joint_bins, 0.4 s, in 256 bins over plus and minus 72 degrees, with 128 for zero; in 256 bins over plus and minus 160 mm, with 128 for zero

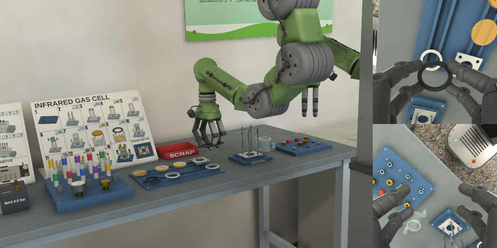R joints -7 -51 90 76 115 153 -12, 374 -160 180, 0 0 -100, -71 71 0, 65, tips 18 -41 147, 18 40 147, -18 40 147, -18 -41 146. L joints 2 -19 60 67 128 138 -40, 467 214 97, 1 0 -100, 97 25 1, 32, tips 19 24 146, 18 -24 146, -18 -23 146, -18 23 146. Torso joints 813. Base. Camera -702 881 467, 87 -44 -21, -46 -89 -5

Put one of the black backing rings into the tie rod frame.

128 128 128 128 128 128 128 133 128 128 128 128 128 128 128 128 128 128 128 128 108 134 134 124 111 149 156 35 128 128 128 128 128 128 128 128 128 128 128 128 128 128 128 128
